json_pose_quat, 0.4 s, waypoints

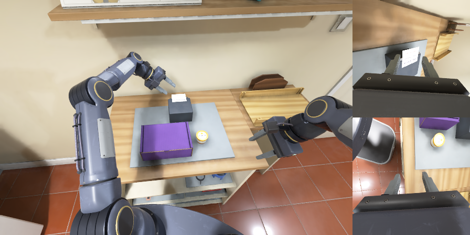R 383 -180 192, 9 34 -94, 89 39 23, 53. L 685 215 134, 23 -67 -71, 24 -67 70, 53. Base. Camera 49 19 662, 64 16 -75, 24 -97 0
{"right": {"position": [0.383, -0.180, 0.192], "rotation": [0.053, -0.526, -0.831, -0.172], "gripper": 0.053}, "left": {"position": [0.685, 0.215, 0.134], "rotation": [0.376, 0.911, 0.156, 0.063], "gripper": 0.053}, "base": [0.000, 0.000, 0.000]}

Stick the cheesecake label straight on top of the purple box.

{"left": {"position": [0.694, 0.187, 0.097]}}
